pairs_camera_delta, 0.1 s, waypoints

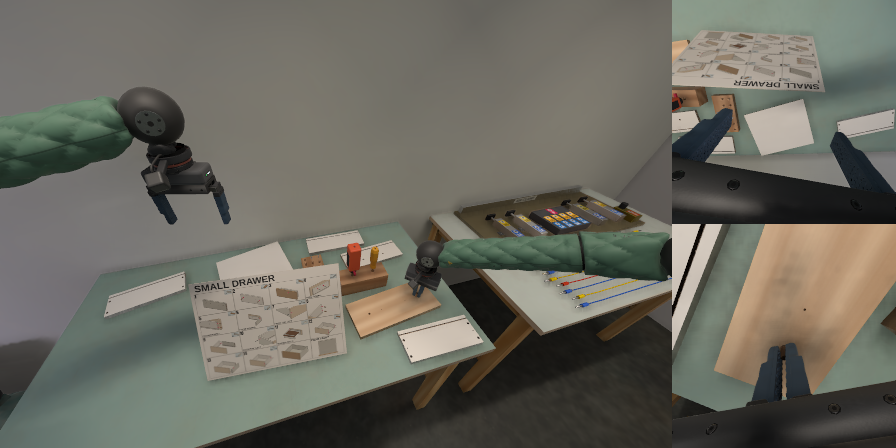R 306 260 892, 0 78 62, -87 -31 39, 6. L -303 -14 521, 0 78 62, -100 0 0, 110. Base. Camera 800, 0 -78 -62

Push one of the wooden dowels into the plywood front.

R: position x=+1 y=+3 z=+2 rotation rx=+0.3 ry=-0.5 rz=+0.1 grip=-6 | L: position x=+0 y=+0 z=-1 rotation rx=+0.1 ry=+0.0 rz=+0.0 | base forward=+0 left=+0 turn_left=+0.0
